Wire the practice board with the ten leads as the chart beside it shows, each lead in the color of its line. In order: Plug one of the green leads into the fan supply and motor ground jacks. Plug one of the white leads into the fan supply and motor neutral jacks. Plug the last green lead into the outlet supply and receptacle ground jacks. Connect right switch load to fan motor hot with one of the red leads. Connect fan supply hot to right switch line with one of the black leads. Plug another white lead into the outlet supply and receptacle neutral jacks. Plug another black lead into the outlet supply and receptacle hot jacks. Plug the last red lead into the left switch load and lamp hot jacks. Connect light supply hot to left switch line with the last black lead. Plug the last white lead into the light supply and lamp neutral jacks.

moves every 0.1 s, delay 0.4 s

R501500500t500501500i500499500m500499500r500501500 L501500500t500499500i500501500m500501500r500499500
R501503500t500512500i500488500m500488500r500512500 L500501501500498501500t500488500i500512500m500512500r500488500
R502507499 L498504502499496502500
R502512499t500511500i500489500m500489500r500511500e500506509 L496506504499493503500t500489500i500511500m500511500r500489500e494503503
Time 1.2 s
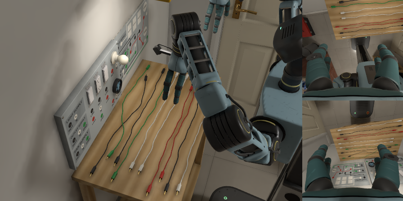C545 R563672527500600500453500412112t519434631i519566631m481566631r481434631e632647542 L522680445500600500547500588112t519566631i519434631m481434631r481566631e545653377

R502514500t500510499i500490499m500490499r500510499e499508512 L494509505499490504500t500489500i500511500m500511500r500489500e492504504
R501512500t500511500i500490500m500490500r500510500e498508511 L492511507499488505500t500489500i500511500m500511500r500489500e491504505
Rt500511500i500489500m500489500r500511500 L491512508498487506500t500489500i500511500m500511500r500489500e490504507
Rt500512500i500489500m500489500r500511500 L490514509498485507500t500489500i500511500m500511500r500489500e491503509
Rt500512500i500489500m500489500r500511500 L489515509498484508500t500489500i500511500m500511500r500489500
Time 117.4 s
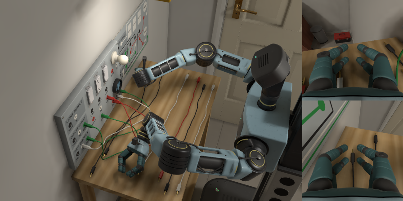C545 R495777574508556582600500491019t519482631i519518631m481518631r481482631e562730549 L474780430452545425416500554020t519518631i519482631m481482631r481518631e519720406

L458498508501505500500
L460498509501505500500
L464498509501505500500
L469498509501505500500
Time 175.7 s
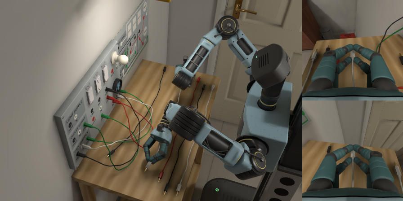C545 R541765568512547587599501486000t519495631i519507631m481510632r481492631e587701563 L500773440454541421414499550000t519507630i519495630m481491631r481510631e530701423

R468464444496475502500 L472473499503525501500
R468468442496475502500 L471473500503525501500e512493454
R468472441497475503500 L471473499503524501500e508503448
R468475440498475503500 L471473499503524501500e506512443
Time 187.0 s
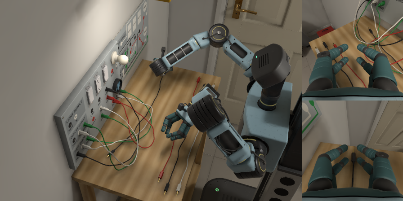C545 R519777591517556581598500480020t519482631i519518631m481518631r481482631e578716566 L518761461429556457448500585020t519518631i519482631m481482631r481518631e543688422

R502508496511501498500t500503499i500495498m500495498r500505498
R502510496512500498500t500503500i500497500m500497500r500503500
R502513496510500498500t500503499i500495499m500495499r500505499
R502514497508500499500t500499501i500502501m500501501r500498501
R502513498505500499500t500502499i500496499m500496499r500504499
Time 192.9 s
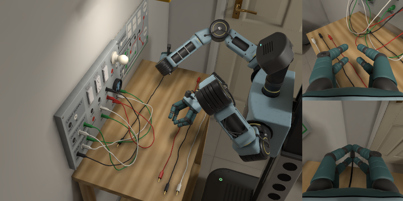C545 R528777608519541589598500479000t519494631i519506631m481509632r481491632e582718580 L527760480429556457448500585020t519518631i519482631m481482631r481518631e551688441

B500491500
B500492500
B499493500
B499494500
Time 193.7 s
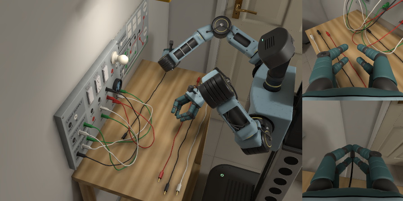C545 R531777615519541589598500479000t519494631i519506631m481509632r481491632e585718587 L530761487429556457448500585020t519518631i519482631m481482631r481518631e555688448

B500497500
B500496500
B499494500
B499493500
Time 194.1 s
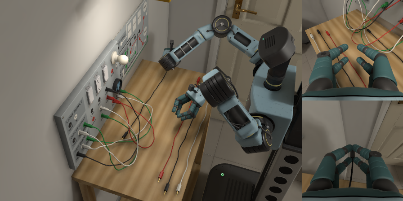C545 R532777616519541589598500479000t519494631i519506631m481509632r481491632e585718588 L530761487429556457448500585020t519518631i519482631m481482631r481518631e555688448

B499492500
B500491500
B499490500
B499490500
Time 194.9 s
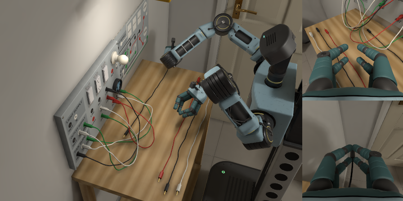C545 R534777621519541589598500479000t519494631i519506631m481509632r481491632e588718593 L533761493429556457448500585020t519518631i519482631m481482631r481518631e557688454

B500491500
B500492500
B499493500
B499495500
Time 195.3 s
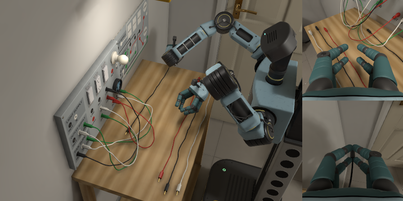C545 R536777625519541589598500479000t519494631i519506631m481509632r481491632e590718597 L534760496429556457448500585020t519518631i519482631m481482631r481518631e559688458

B500496500
hold
hold
B500498499
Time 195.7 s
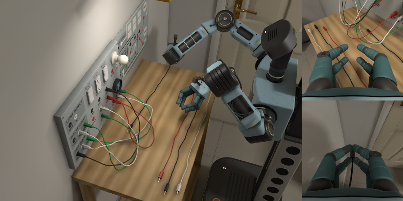C545 R537777628519541589598500479000t519494631i519506631m481509632r481491632e591718600 L536761500429556457448500585020t519518631i519482631m481482631r481518631e561688461

B499496499
B499494500
B499492500
B499490500
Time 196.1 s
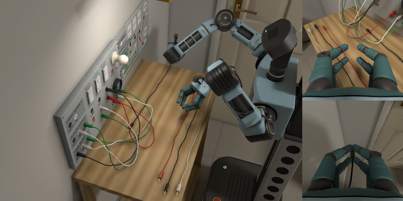C545 R537777629519541589598500479000t519494631i519506631m481509632r481491632e591718601 L536761500429556457448500585020t519518631i519482631m481482631r481518631e561688462

B499490500
B500491500
B500492500
B499494500
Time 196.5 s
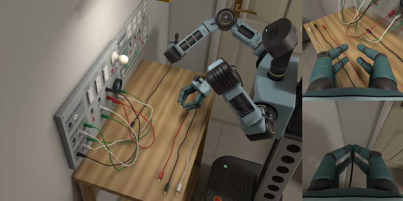C545 R539777631519541589598500479000t519494631i519506631m481509632r481491632e593718604 L537760503429556457448500585020t519518631i519482631m481482631r481518631e562688464

B499496500
hold
hold
hold
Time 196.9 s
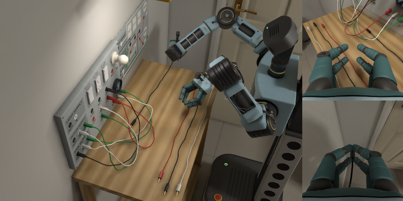C545 R541777635519541589598500479000t519494631i519506631m481509632r481491632e594718607 L539761507429556457448500585020t519518631i519482631m481482631r481518631e564688468

hold
hold
R509496503500497501500 L489504507498498499500
R516492507500493501500 L477509514495495497500
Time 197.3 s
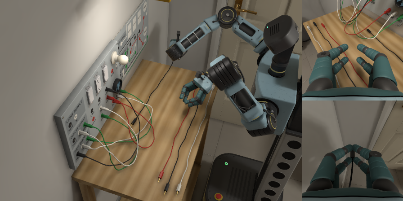C545 R541777635519541589598500479000t519494631i519506631m481509632r481491632e594718607 L539760507429556457448500585020t519518631i519482631m481482631r481518631e564688468

R526489513500488501500 L463514522492490495500
R532487517500484501500e545482534 L455517528491486495500
R537485519500482501500e556490542 L450518530493484496500
R539484519501481501500e564501545 L449519531497484499500
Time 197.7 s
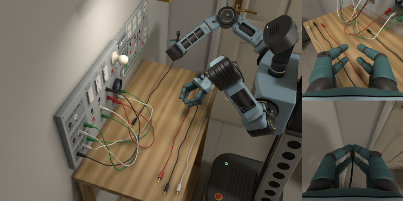C545 R542777636518541589598500480000t519494631i519506631m481509632r481491632e596717609 L538761508430556456447501585020t519518631i519482631m481482631r481518631e563690470

R539484517502481500500e568512544 L448519530503486503500
R538484514504482500500e569521540 L449519529508488507500
R535485511505484500500e565526533 L450518528509492508500
R532486508506486500500e560529526 L454517526507496507500
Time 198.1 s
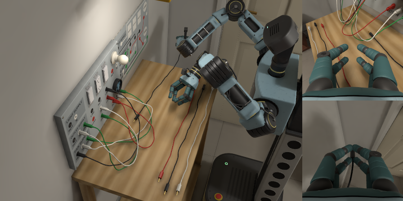C545 R551773641502541591600501497000t519494631i519506631m481509632r481491632e613712621 L524766516441555441435512575020t519518631i519482631m481482631r481518631e558700483

R528488507506489500500e551530519 L459516522504499505500e492540521
R524489505505493500500e541529513 L466514517e492539516
R516492504e527521508 L477510510e493530509
R509495501
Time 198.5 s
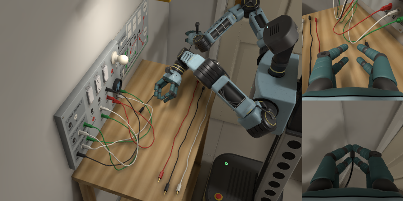C545 R563768646482538591598501519000t519494631i519506631m481509632r481491632e634719632 L507773526447556436425503566020t519518631i519482631m481482631r481518631e555712493

hold
hold
hold
hold
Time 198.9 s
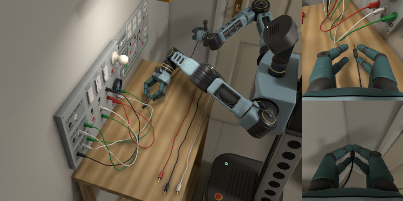C545 R568766647476535591597501525000t519494631i519506631m481509632r481491632e645727636 L499776531446556437425501566020t519518631i519482631m481482631r481518631e553721497

L500502500497500503500
L499505500494501506500t500499500i500501500
L499509500492501508500t500496499i500506499m500505499r500495499e502519511
L499511500491502508500t500498500i500502500m500503500r500497500e501521510
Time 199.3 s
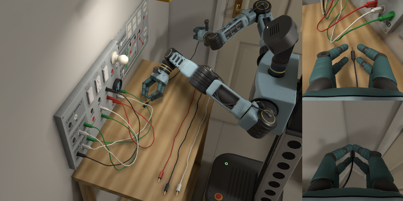C545 R569765648476534591597500525000t519494631i519506631m481509632r481491632e645727636 L498777531445556438425500566020t519518631i519482631m481482631r481518631e553722497

L499513500492502507500t500497499i500505499m500504499r500495499e500523509
L500514500494502506500t500501500i500499500m500499500r500501500e500521508
L501513500t500500501m500500501r500501500e500517505
R501499499 L501511499t500496501i500504501m500503501r500497501e498515503
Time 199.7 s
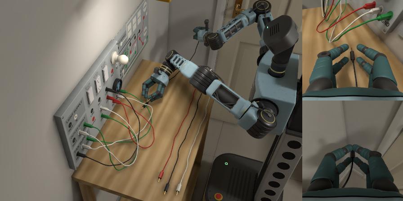C545 R569765648476534591597500525000t519494631i519506631m481509632r481491632e645727636 L497779532441546434426500567014t519515631i519485631m481484630r481515631e554726500

L501508498i500504500
L500506498t500494499i500505500m500505500
L501504498500500500500t500494500i500506500m500505500r500495500
Lt500494500m500505500r500494500
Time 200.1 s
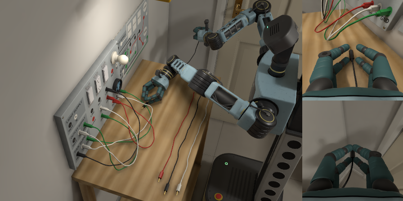C545 R569765648476534591597500525000t519494631i519506631m481509632r481491632e645727636 L497783532438541433427500568011t519514632i519487631m481486631r481514631e553731501

Lt500495500i500505500m500506500
L500503499i500504500m500506500r500493500
Li500502499m500503498r500496498
Lt500494498i500508497m500509496r500491496
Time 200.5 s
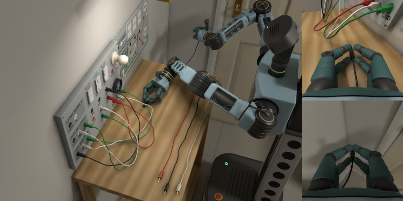C545 R569765648476534591597501525000t519494631i519506631m481509632r481491632e645727636 L497784532438540433427500568000t519507632i519492631m481489632r481511632e553732501

L500502498t500493497i500509496m500510495r500490495
Lm500510496
L501499498
L501495498
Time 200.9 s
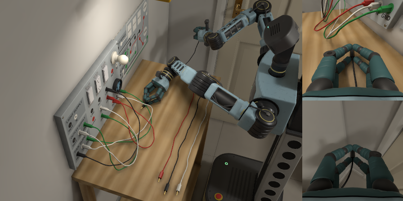C545 R569765648476534591597500525000t519494631i519506631m481509632r481491632e645727636 L497784532438540433427500568000t519505631i519493632m481490632r481509632e553733501

L501491499t500495498
L502486500
L502483501
L503482501
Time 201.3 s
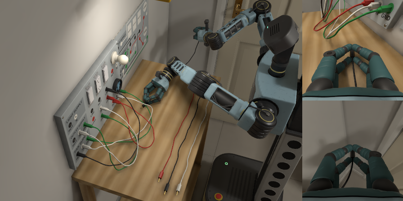C545 R569766648476534591597500525000t519494631i519506631m481509632r481491632e645727636 L497784532438541433427500568000t519505631i519493632m481491631r481509632e553732501

L502487500
hold
L501496499
hold
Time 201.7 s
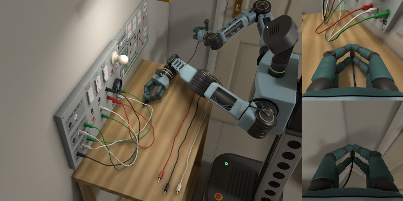C545 R569765648476534591597500525000t519494631i519506631m481509632r481491632e645727636 L497779533438541433427500568000t519505631i519493632m481491631r481509632e553730501

hold
hold
R498496492499498499500e497501500 L509488496
R494492484497497498500e493500500 L518475494
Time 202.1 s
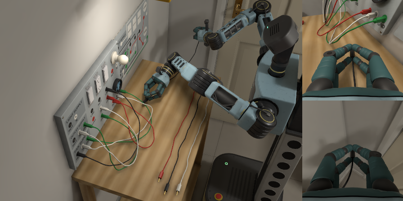C545 R569765648476534591597500525000t519494631i519506631m481509632r481491632e645727636 L497777533438541433427500568000t519505631i519493632m481491631r481509632e553728501

R489486471494494497500 L528459489501503501500
R485481460491491496500 L532447485502508503500e503445471
R480476449489487495500 L532440480503513504500e514430464
R477473441487484494500 L528438476504517505500e521426456
R475471436488481493500e478468486 L521441471504520505500e522433447
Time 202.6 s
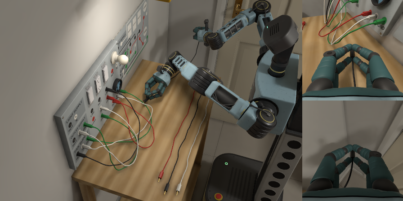C545 R568764645475536590596500527000t519494631i519506631m481509632r481491632e644727635 L500774532438541433427500568000t519505631i519493632m481491631r481509632e553723498

R474471433489479494500e477467483 L514447468504521504500
R473470432492478495500e476468481 L507454465504522503500
R473470431495478497500e476471480 L501459464503523502500
R474471431499478500500e475473478 L497465461502522501500e507484419
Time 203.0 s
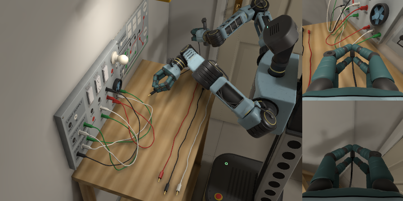C545 R561758630466548581592498540000t519494631i519506631m481509632r481491632e637719633 L509756527427540445438494578000t519505631i519493632m481491631r481509632e558701485

R476471431502478503500e475475477 L495470459501522501500e506495416
R477470431505478507500e475475475 L495475455499520500500e505506414
R478470431507479510500 L496478452497519499500e503520413
R478470432507482511500 L498481450494516498500e501533416
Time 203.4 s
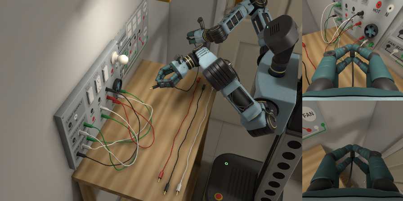C545 R551748607450556566579498561000t519494631i519506631m481509632r481491632e629709627 L510740516414539468461489592000t519505631i519493632m481491631r481509632e561690462

R478470433506486510500 L500484450493514498500e502542422
R478471437504491507500 L502486452492510498500e506541435
R480473442 L505488458493507498500e508537449
R483477450 L506488467e507529464
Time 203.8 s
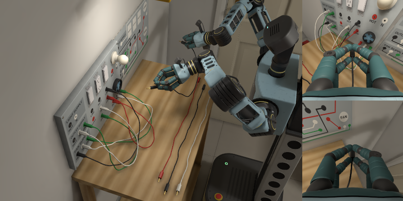C545 R544739586432547557564499577000t519494631i519506631m481509632r481491632e621701618 L508733502409540487482491598000t519505631i519493632m481491631r481509632e562694435

R486481459 L506489476e505522476
R491487473 L505492486
hold
R499497495
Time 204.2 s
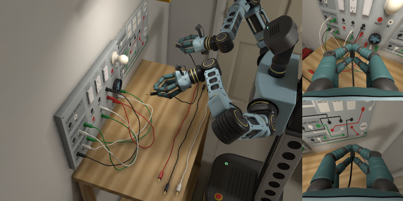C545 R537731569426541553558499581000t519494631i519506631m481509632r481491632e612695605 L509729490409541493491498600000t519505631i519493632m481491631r481509632e564706416

hold
R501499500
L501499500
hold
